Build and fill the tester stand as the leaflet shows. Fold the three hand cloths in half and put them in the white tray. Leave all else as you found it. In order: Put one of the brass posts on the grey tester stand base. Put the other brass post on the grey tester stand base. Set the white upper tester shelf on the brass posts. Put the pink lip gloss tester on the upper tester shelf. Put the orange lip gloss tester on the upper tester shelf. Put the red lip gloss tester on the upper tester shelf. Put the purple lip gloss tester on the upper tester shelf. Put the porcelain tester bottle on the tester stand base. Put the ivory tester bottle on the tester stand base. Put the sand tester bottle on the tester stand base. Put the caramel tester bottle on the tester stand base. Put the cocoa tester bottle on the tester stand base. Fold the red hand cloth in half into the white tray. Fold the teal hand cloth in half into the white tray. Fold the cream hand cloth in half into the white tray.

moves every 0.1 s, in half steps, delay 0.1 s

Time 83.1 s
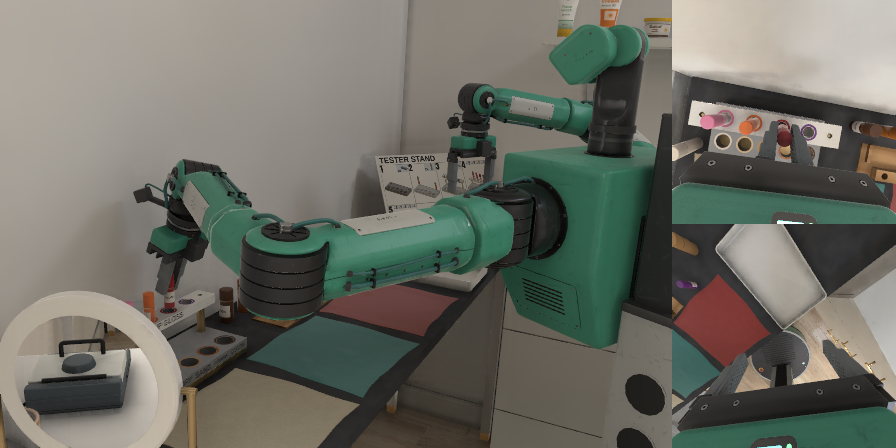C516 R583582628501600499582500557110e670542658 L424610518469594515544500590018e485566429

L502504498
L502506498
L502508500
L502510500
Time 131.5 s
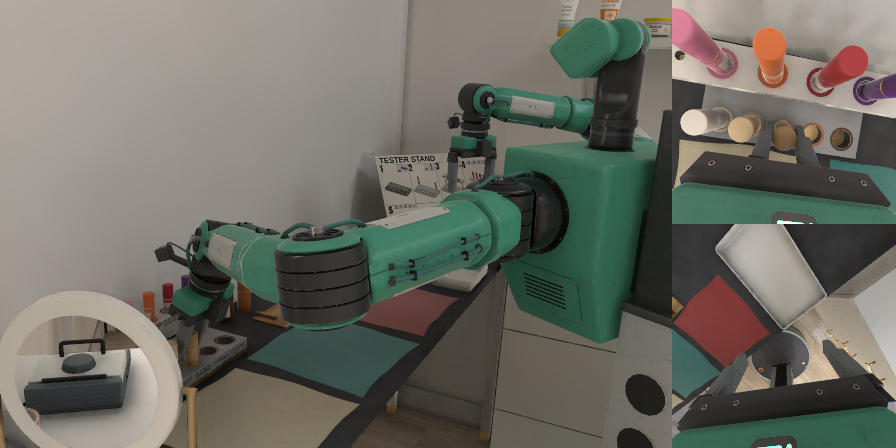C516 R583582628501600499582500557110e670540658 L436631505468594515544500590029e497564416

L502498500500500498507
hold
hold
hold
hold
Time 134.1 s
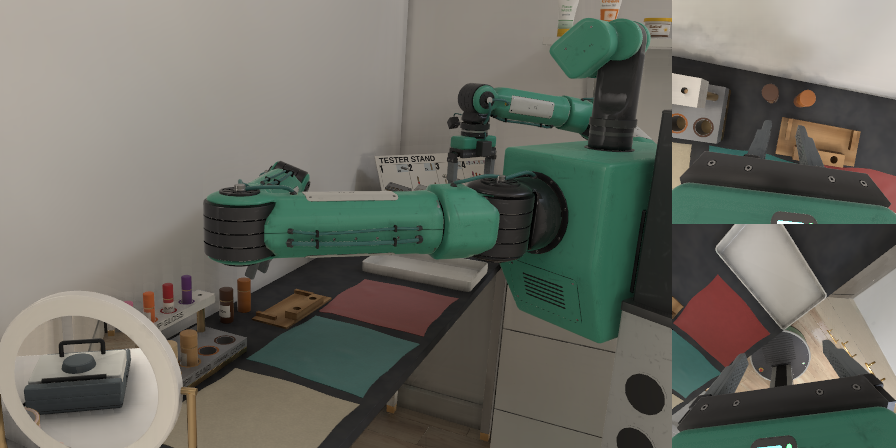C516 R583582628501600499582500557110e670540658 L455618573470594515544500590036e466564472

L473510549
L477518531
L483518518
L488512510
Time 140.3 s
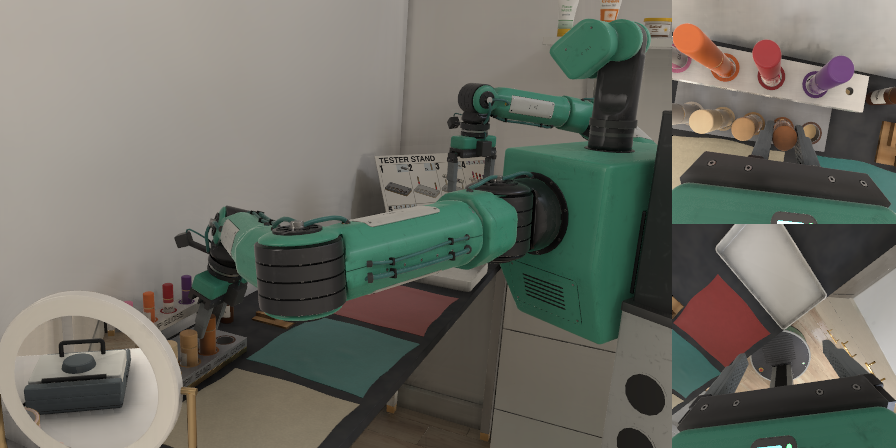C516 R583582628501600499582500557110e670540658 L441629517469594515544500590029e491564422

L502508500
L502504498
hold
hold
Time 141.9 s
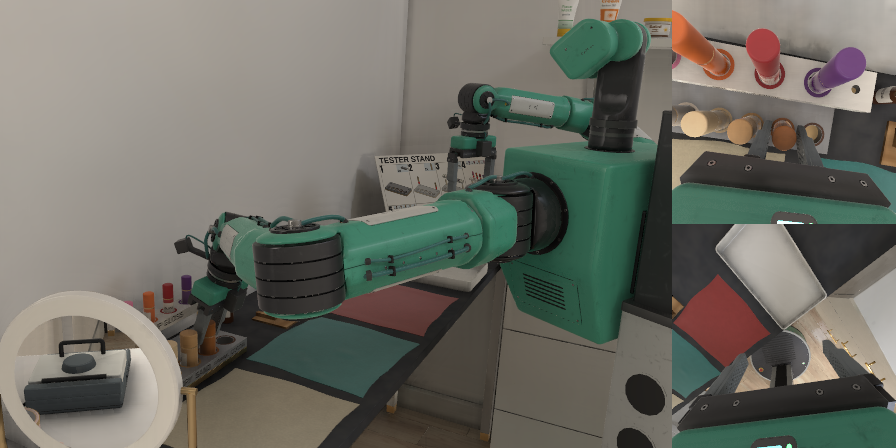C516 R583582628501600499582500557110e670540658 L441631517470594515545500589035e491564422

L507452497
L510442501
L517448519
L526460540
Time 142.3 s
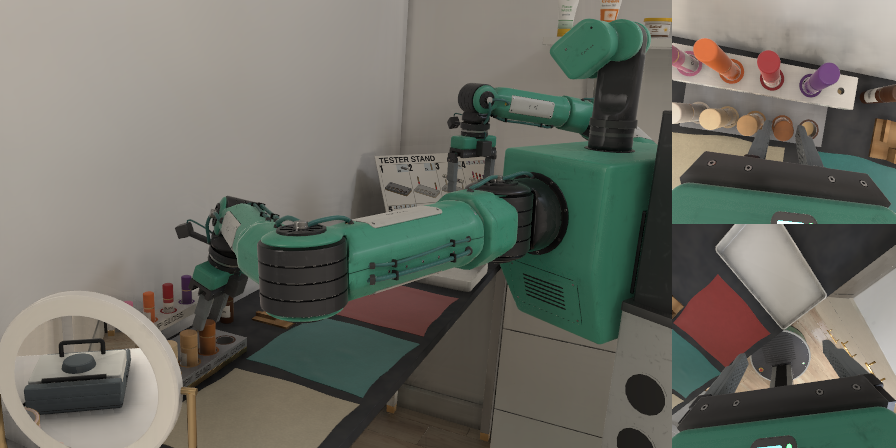C516 R583582628501600499582500557110e670540658 L443621517470594515545500589035e491564422

L537478566
L544492583
L549498594
L551500596502498500500
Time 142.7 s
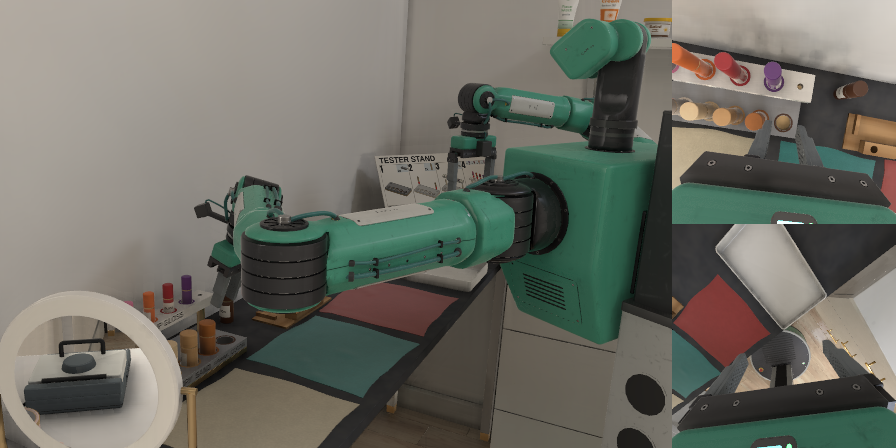C516 R583582628501600499582500557110e670540658 L450618532470594515545501589035e481565435

L551500596e444498593
Re500496500 L539498593e452494596
Re498506502 L500498583e461494585
L458498569
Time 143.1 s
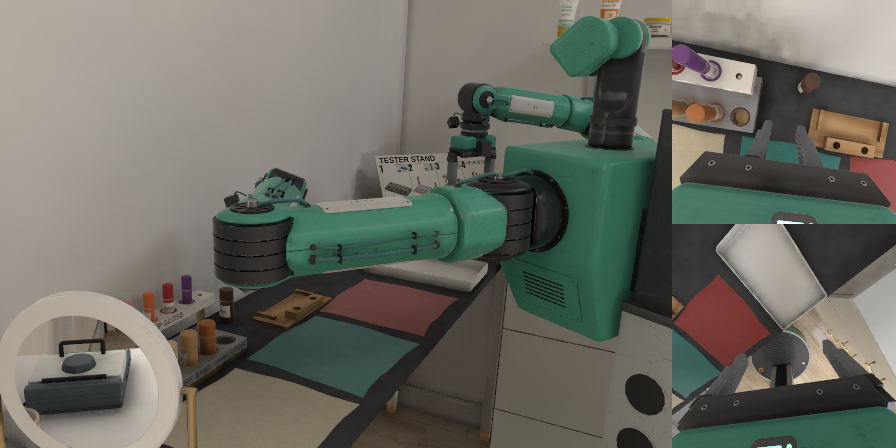C516 R583582628501600500582500557110e670540658 L459618553469594515544500590035e471564454

L440500552
L442504538
L455510530
L468516524
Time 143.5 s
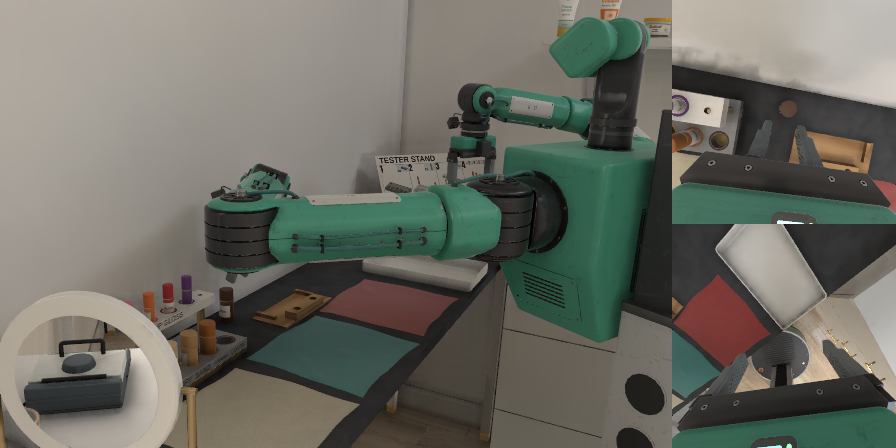C516 R583582628501600500582500557110e670540658 L446619563470594515544500590035e468564463

L479516517
L488512510
L495506503
hold
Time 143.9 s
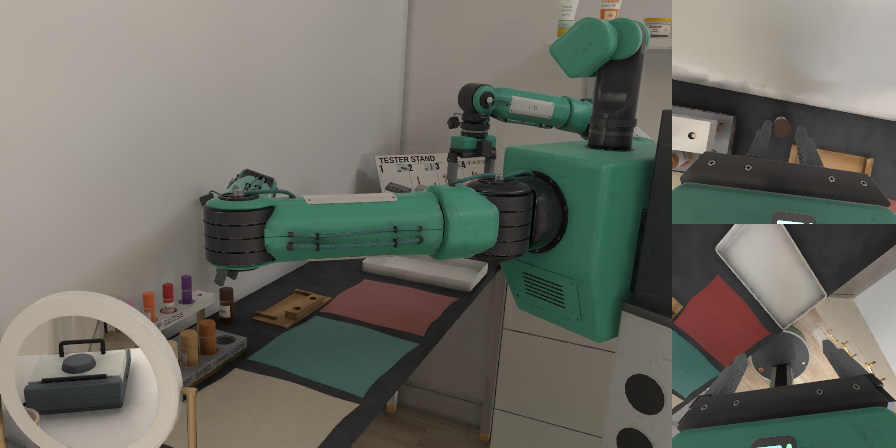C516 R583582628501600499582500557110e670540658 L442622567469594515544500590035e467565466

hold
L502508500500500500509
L502518500
L502528500500502500500
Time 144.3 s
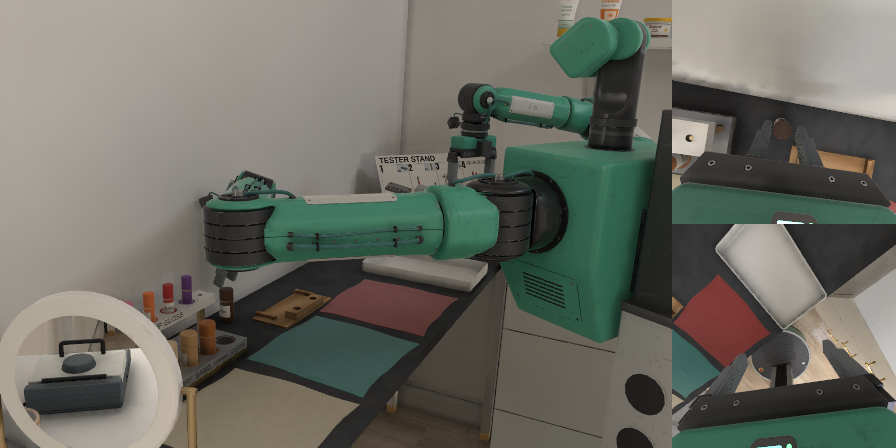C516 R583582628501600499582500557110e670540658 L442624567469594515544500590044e467566466

L500532500
L502532500
L502526500e497498506
L502520500e499500508
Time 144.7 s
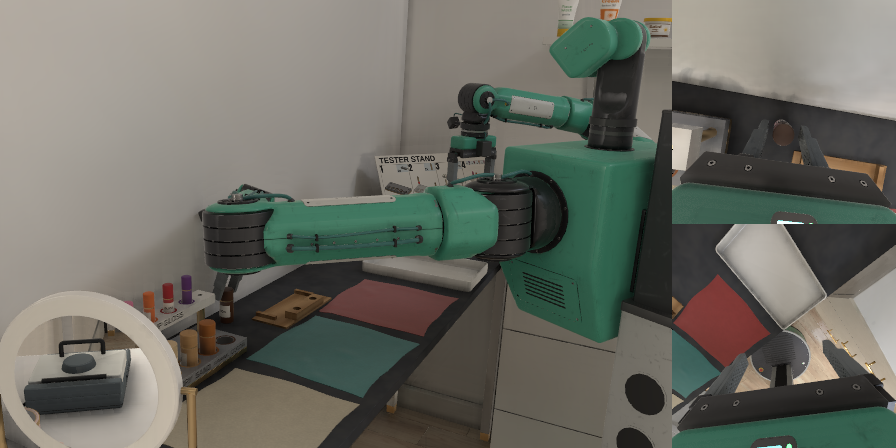C516 R583582628501600499582500557110e670540658 L441631567469594515545500589044e467567467

L502514498e499506506
L504508499e499504506
L504500501502500500500e499502506
Le497496504
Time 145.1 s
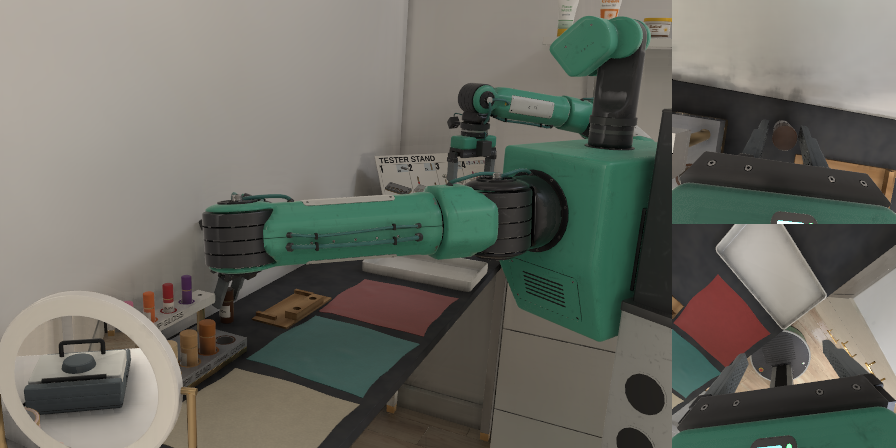C516 R583582628501600499582500557110e670540658 L441634567469594515545500589044e467567467

hold
hold
hold
hold
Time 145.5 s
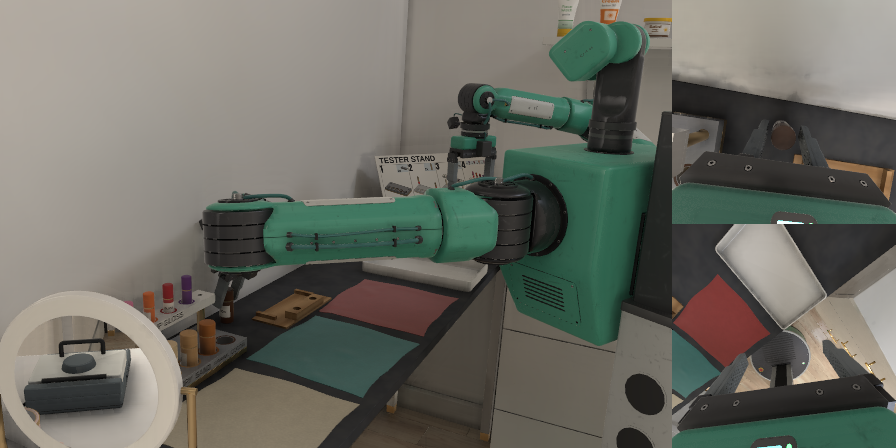C516 R583582628501600499582500557110e670541658 L441634567469594516545499589044e467567467

hold
L502498498500500500460
L502498498500500500460
L502498498500500500463
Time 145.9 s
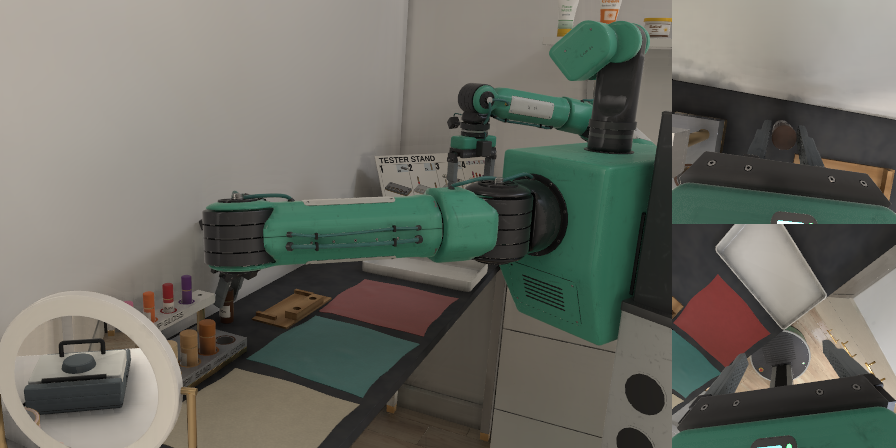C516 R583582628501600499582500557110e670541658 L441634567469594516545499589029e467567467

hold
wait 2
L502484500
L504470499
L509450495
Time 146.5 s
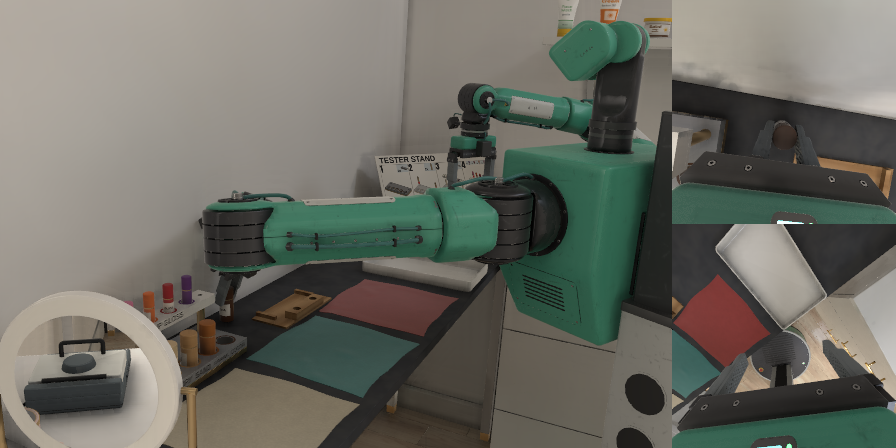C516 R583582628501600499582500557110e670541658 L441632567470594516545499589029e467566466

L520440487500500502500
L549452469
L572470452
L570482434
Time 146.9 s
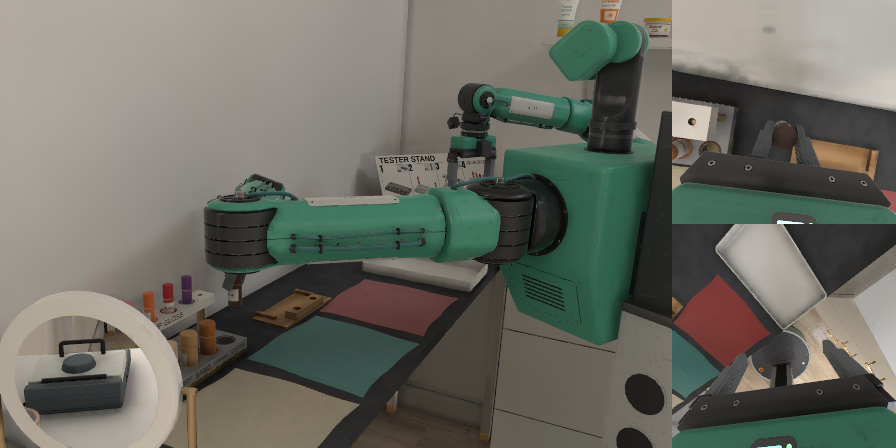C516 R583582628501600499582500557110e670541658 L451622561469594516545500589029e469565459

L552488421498498500500
L515496413
L479502412
L465504420
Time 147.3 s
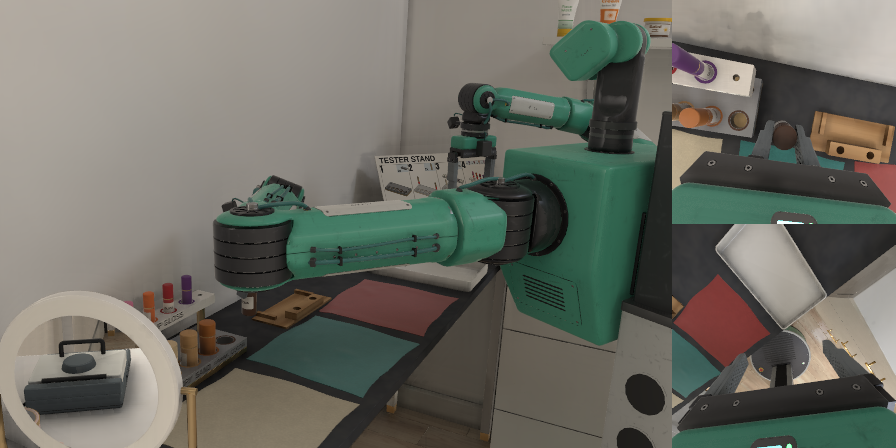C516 R583582628501600499582500557110e670541658 L454622543469594515544500590029e477566442

L468504431
L476506446
L480510457
L486512470
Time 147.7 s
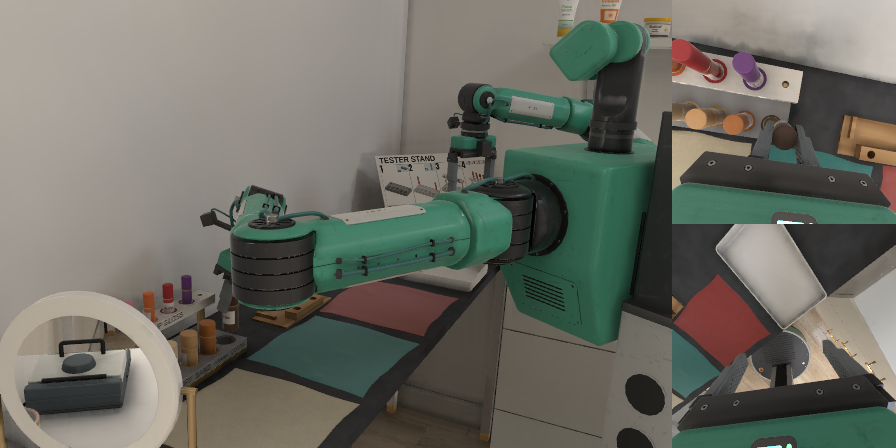C516 R583582628501600499582500557110e670541658 L448624531469594515544500590029e483566432

L493510481
L499504492
hold
hold
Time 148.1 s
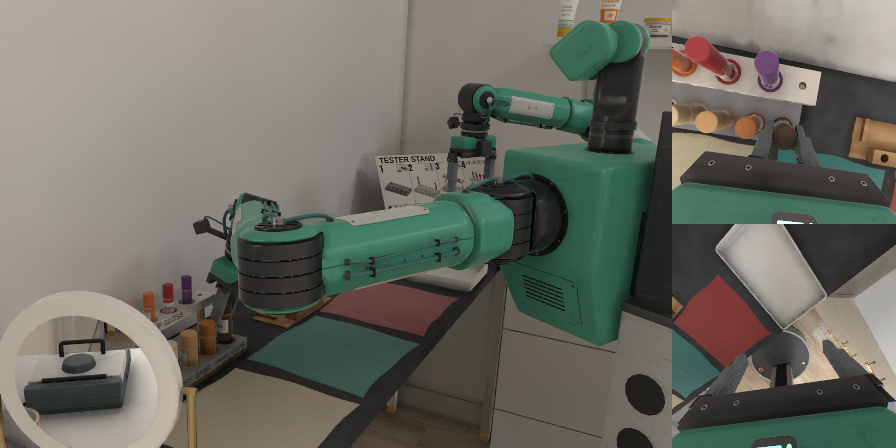C516 R583582628501600499582500557110e670541658 L447626528469594515544500590029e485565430

L504498501
L504500501
L504504499
L502506498
L502508500
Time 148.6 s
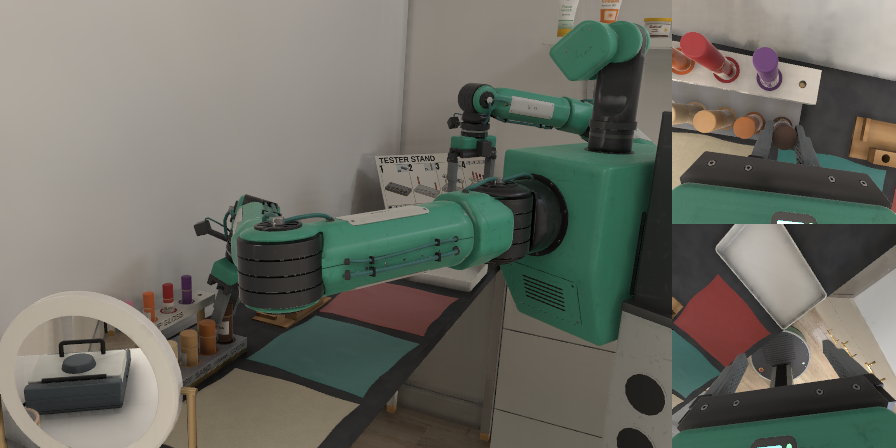C516 R583582628501600499582500557110e670541658 L447627528469594515544500590029e485565430

L502508500
L504510499
L504512499
L502510500
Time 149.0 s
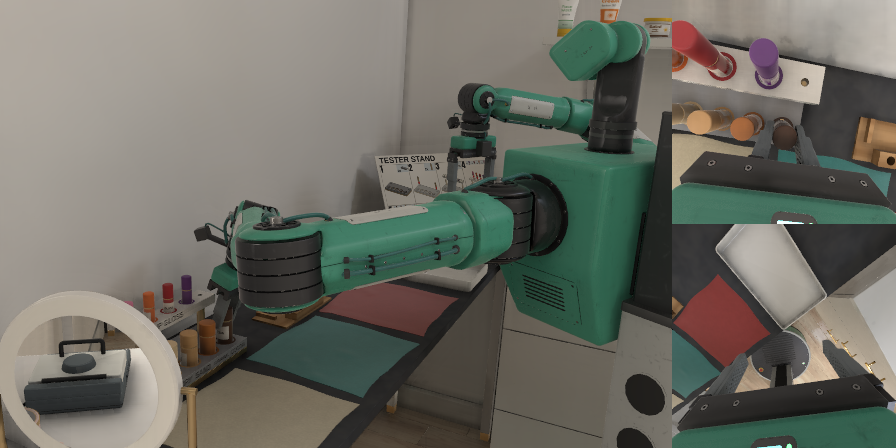C516 R583582628501600499582500557110e670541658 L447630528469594515544500590029e484565430

L502506500
L502504500
hold
hold
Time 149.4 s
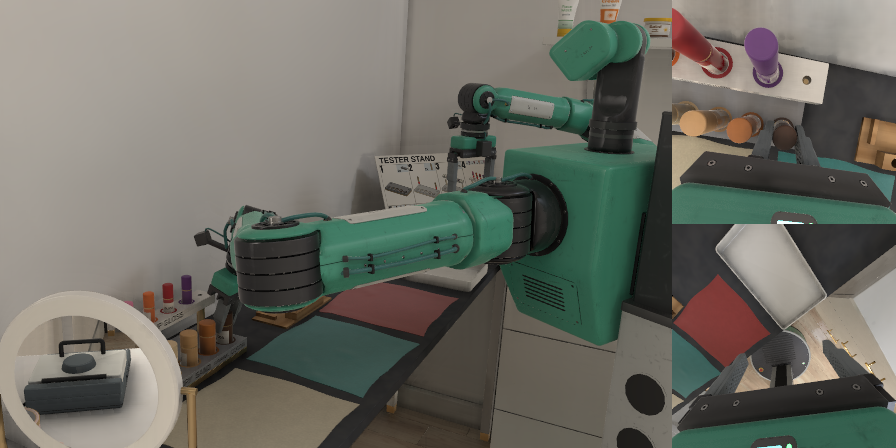C516 R583582628501600499582500557110e670541658 L447631529469594515544500590029e484565431

hold
L504498499500500500510
L502498498500500500506
hold
hold
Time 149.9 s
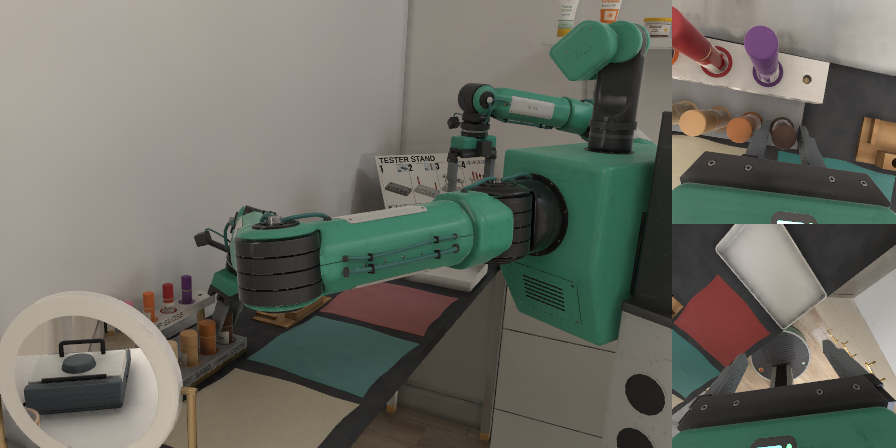C516 R583582628501600499582500557110e670541658 L447631528469594515544500590035e484565430

hold
hold
R502494498 L504492501
R502482498e498484500 L504480501e498490502
R504464501e498468500 L502464500e498474502
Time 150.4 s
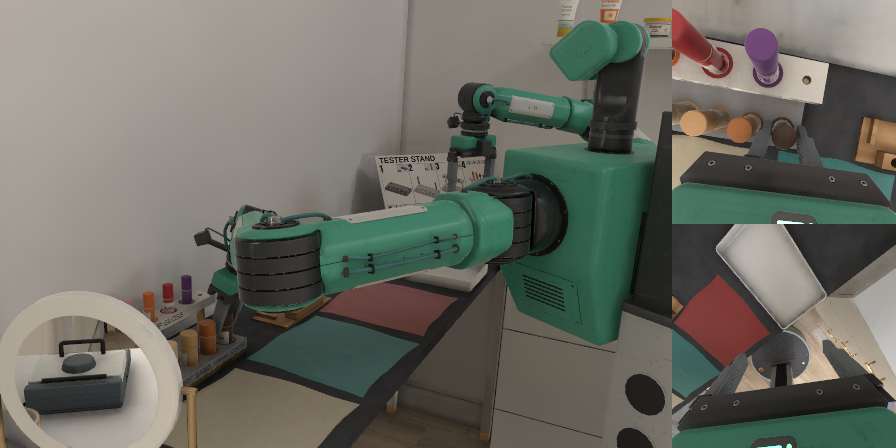C516 R583580628501600499582500557110e670539658 L447630529469594515544500590035e484565430

R504450501e498458500 L502450498e498462502
R504450499e498458500 L502448498e498460502
R502456498e498460500 L502456498e497460504
R502462500e498464502 L502460500e497462504
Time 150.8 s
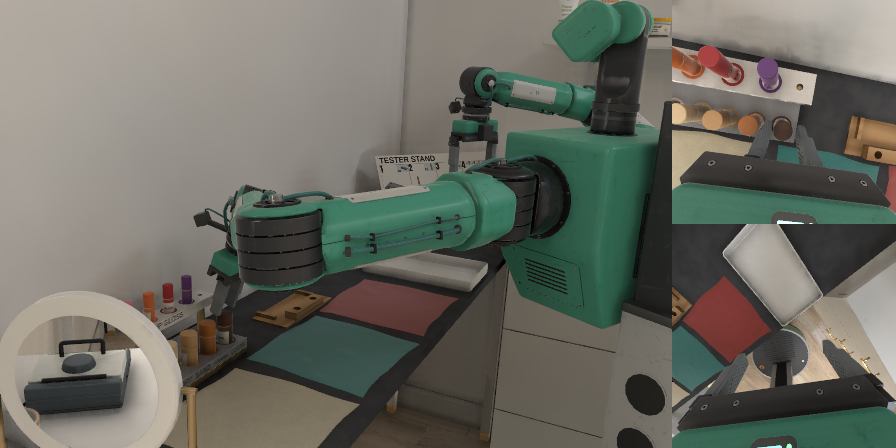C516 R583570628500600499582500557110e670530658 L447620528469594515544500590035e484556430

R502464500e498464502 L502462500e497460504
R504470499e500464502 L502466500e497458506
R504484499e502480502 L504484499e497472506
hold
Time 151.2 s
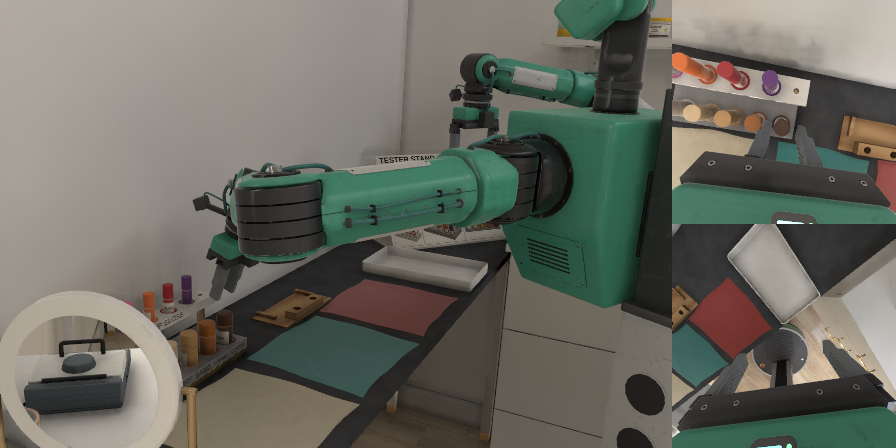C516 R583565628501600500582500557110e670523658 L447614528469594515544500590035e484549430

hold
hold
hold
R501504494500498500460 L511496508500500500511
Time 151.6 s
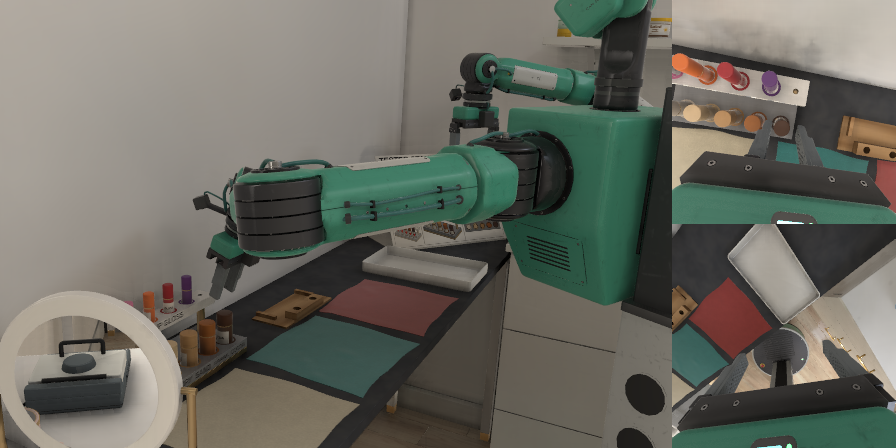C516 R583565628501600499582500557110e670523658 L447614528469594515544500590035e484549430

R496514489500496500460 L519498519498500498500
R490526482500492500460 L531502535497502495500
R485536476500490500461 L541506549497500493500
R481548467500488500500 L554508560497500493500
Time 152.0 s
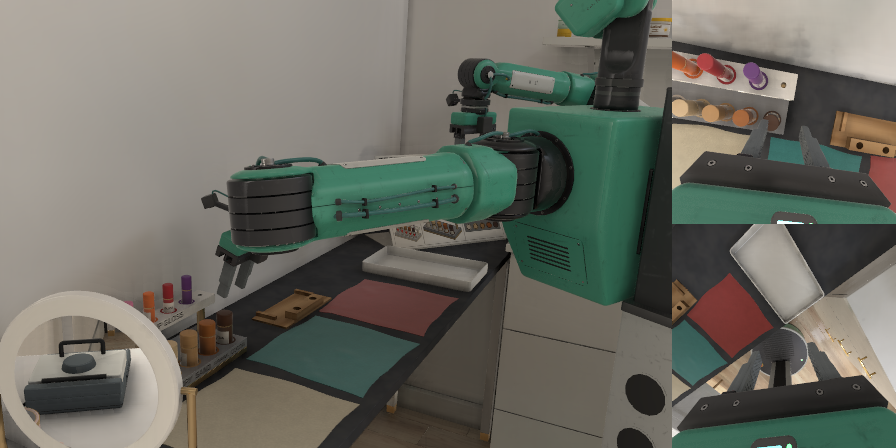C516 R581570625501600499579500561047e666526658 L453615536472595513544500590046e480549437

R476556460500486502500 L561508568495500491500
R474562458500484502500 L564508572496500489500
R474562456500484500500e453524501 L564508574496502489500
R474562456500484500500e450526499 L564508572495502491500
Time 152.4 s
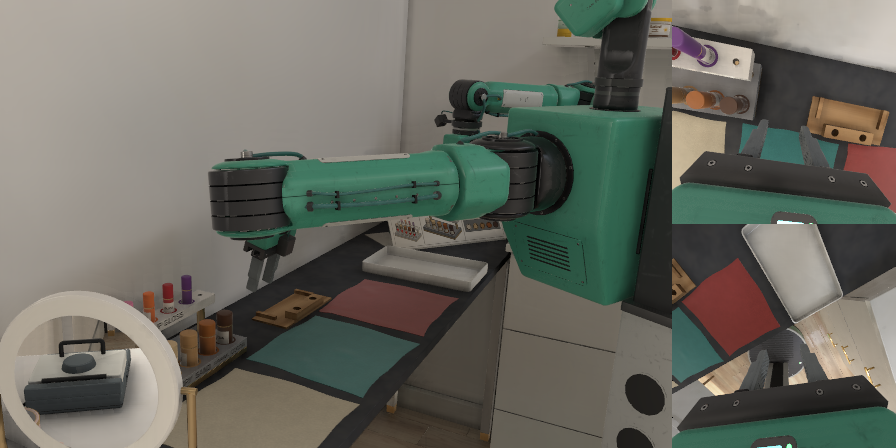C516 R574585615501600500571500570046e657531659 L467617553480597509545501589046e471549454

R472564455500484502500e448528496 L566508572495500491500e468498596
R472564455500482502500e446532494 L566508574496500489500e473498599
R474562456502482500500 L564508574497500490500e481502602
R474562456500484502500 L564508572497500490500e486506597
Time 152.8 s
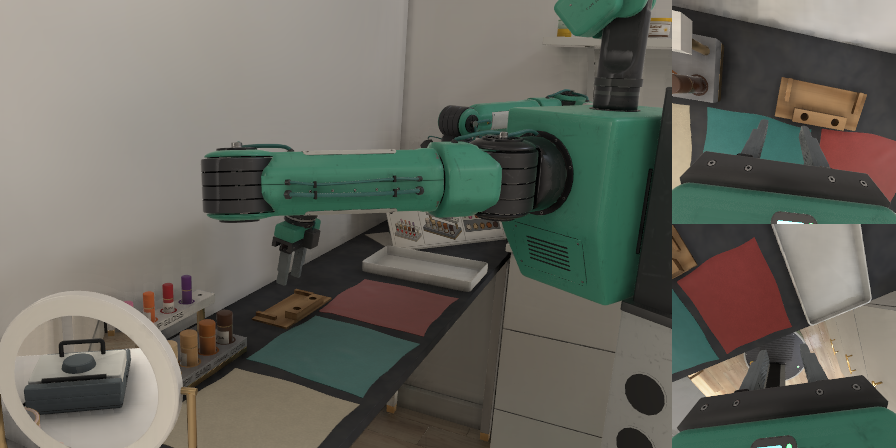C516 R568597607501600500562499578046e645537658 L479619567486599506545501589046e465549475

R472562455500484502500 L564508572496500489500e490506598
R474564456500484500500 L566508572496500489500e495506600
R472562457500484500500 L564508572495502491500
R474562458500484502500 L562508572495502491500
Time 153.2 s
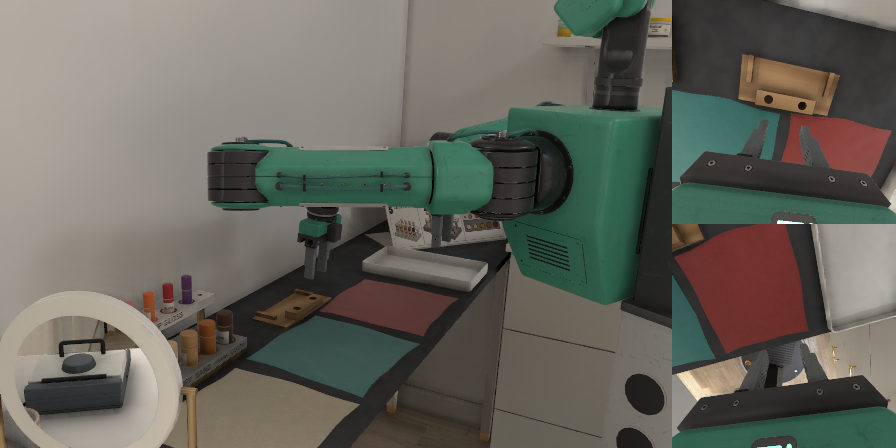C516 R561613596501600500551500586046e633545655 L494622585494600502545501589046e464551496

R476562458500486502500 L564510572495500491500
R481562465500490502500 L560518572497500492500
R486560472500492502500 L553528566499500494500
R489554476 L540536556501500496500e518520567
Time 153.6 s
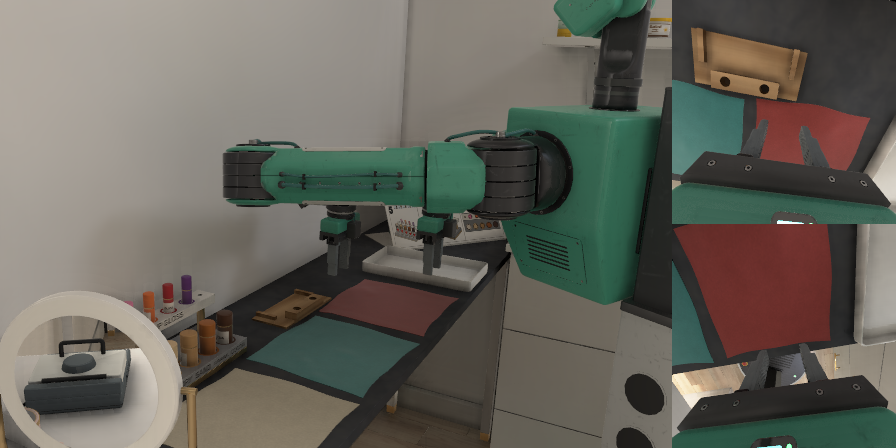C516 R557625590500600500545500589046e625554651 L505626599499600500545501589046e468555516

R492546483 L530540545
R496538487 L521534533
R497530490 L518528527
R499522492 L513520520
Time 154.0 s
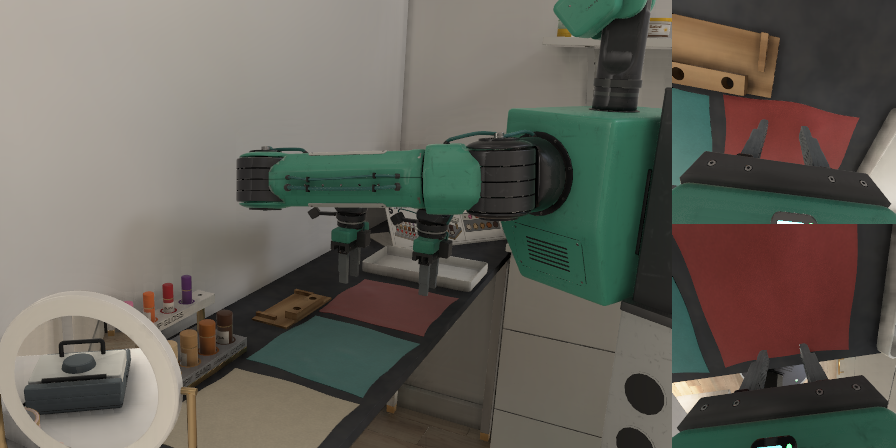C516 R555634587500600500545500589046e621560649 L509634607500600500545500589046e471559525

R501514494 L510514514
L505506505500500500500
R500500498 L502500500
hold
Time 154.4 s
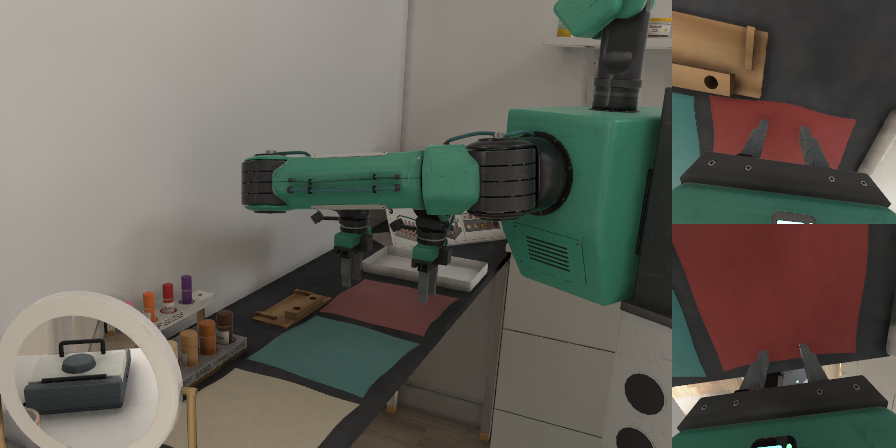C516 R555636586500600500545500589046e621561648 L510636609500600500545500589046e472560527

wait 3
R504498501
R504496499
R504496499
hold
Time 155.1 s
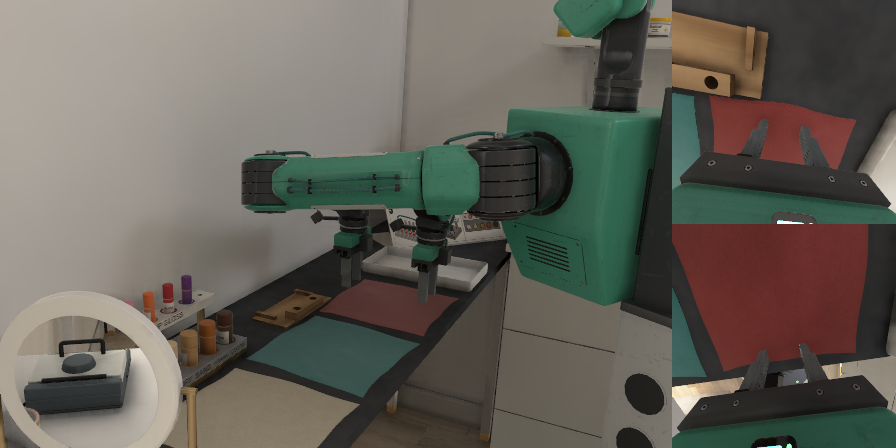C516 R555636586500600500545500589046e621561648 L510636609500600500545500589046e472560527

hold
R504508499 L502506500
R506518499 L502514500
R507526497502500500500 L502522500
R508530497 L502524500
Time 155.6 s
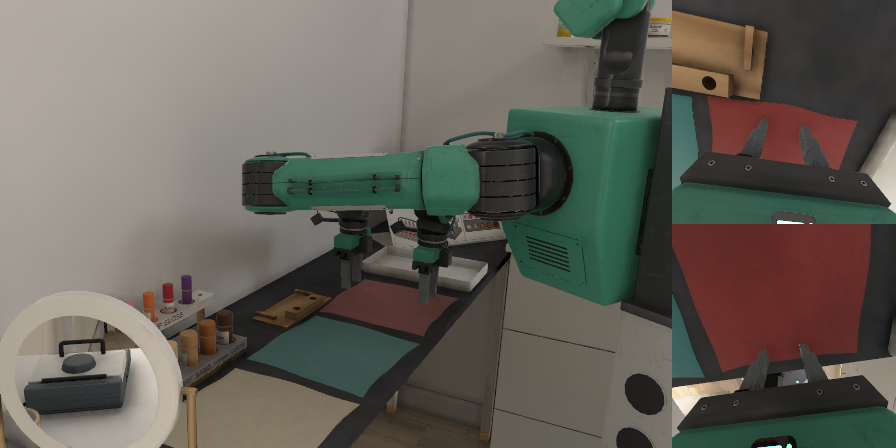C516 R556639586500600500545500589046e621563648 L510639609500600500545500589046e472562528

R507526497 L502520498500498500500
R506518499 L502512500
R504512499 L502508500
R504510501 L502508500
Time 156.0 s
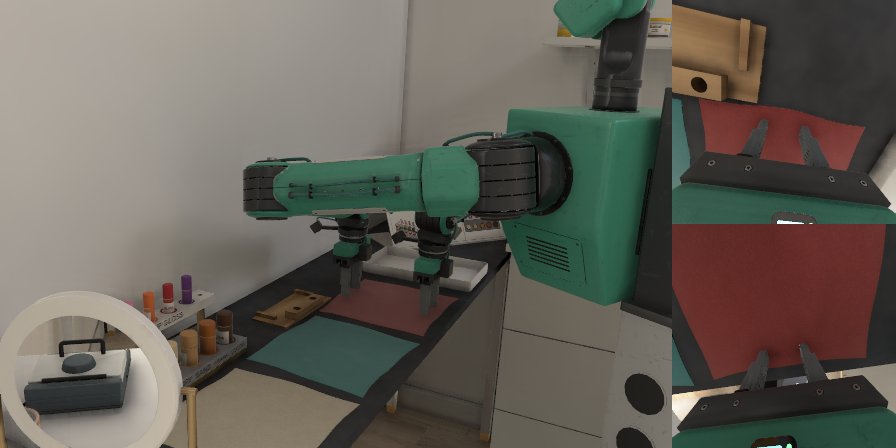C516 R557644585500600500545500589046e621565648 L510643609500600500544500590046e473564528

R502508500 L502508498
R502506498 L502506498
hold
R502506500
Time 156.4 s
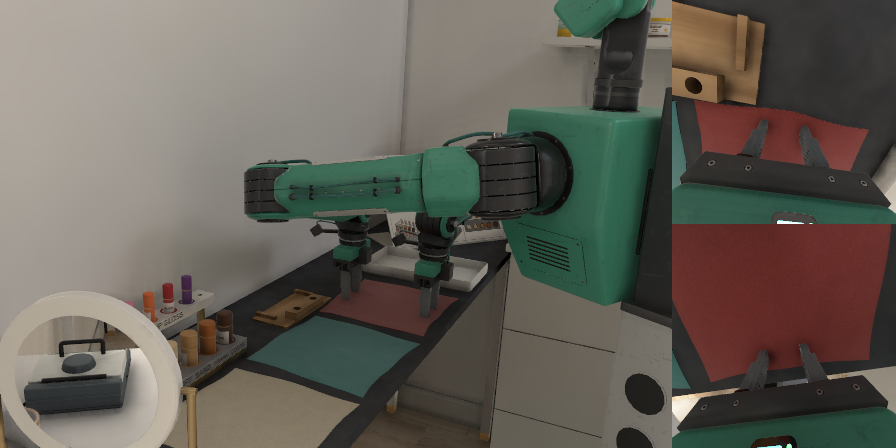C516 R557645585500600500545500589046e621566648 L510644609500600500544500590046e473565528

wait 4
L500500500
hold
hold
R502504500500500500497 L500500500500500500497
R502502498
L500500500500500500497
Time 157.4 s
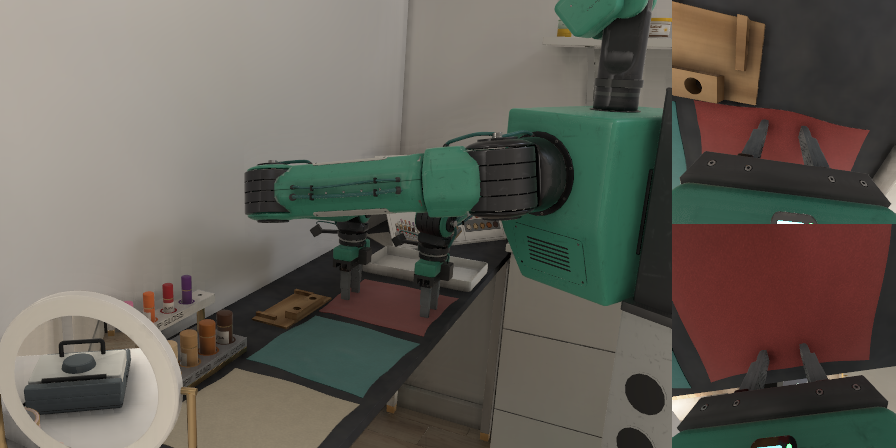C516 R557645585500600500545500589046e621566648 L510644609500600500544500590044e473565528

L502500500502500500497
hold
R502502500502500500497 L502500498500500500497
R502502500502500500497
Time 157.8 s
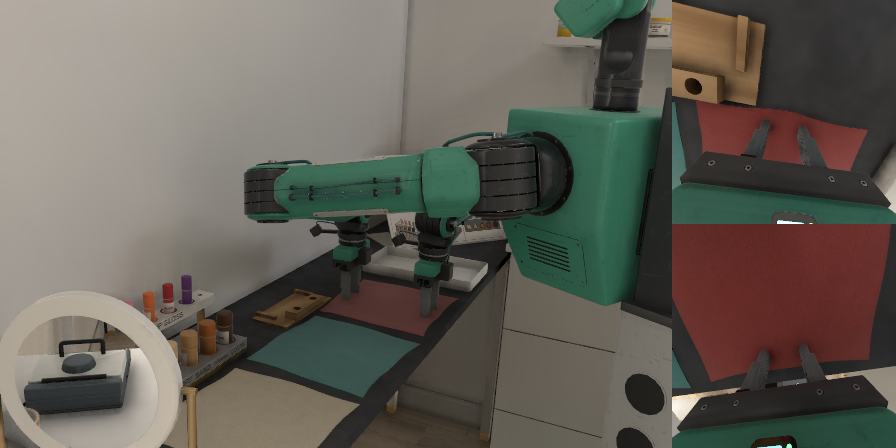C516 R556645585500600500545500589042e621566648 L510644609500600500544500590038e473565528

L502500500500502500497
R504502501500500500497
L502500500500500500497
R504502501500500500497
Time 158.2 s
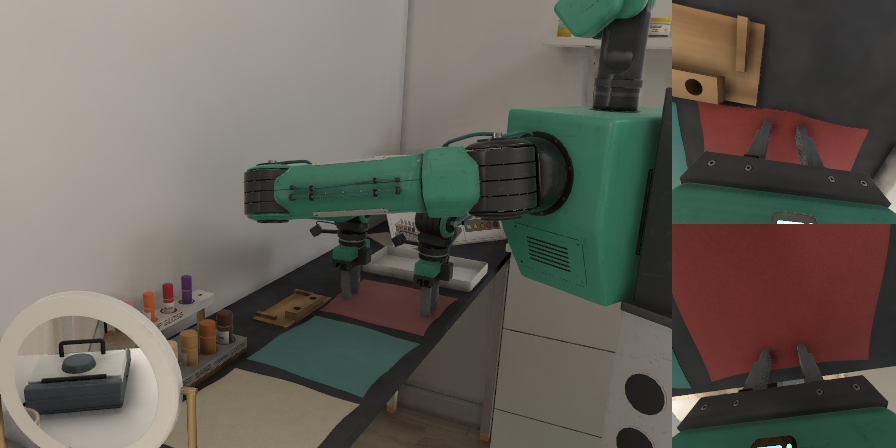C516 R556645585500600500545500589039e621566648 L510644609500600500545500589033e473565528

L502500500502500500497
R504502501500500500497
L502500500500500500497
R502502500500500500497
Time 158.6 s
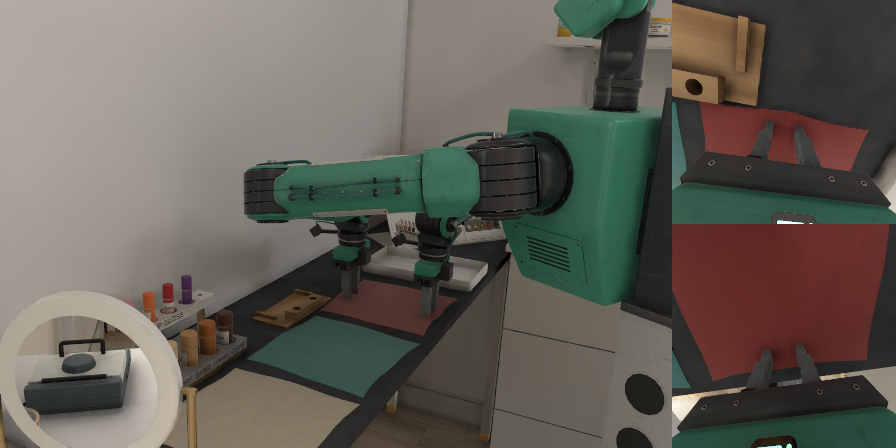C516 R557645585500600500545500589035e621566648 L510644609500600500545500589028e473565528

L504500501500500500497
R502502500502500500497
L502500500502500500497
R502502498500498500497
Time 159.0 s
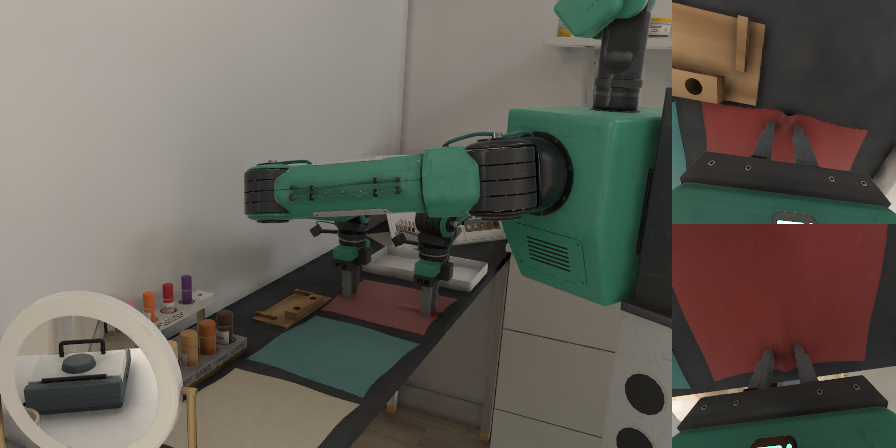C516 R556645585500600501545500589030e621566648 L510644609500600500545500590023e473565528

L502500500500500500497
R504502501500500500497
R504502501500500500490 L502500500500500500490
R504502501500500500490 L502500500500500500490
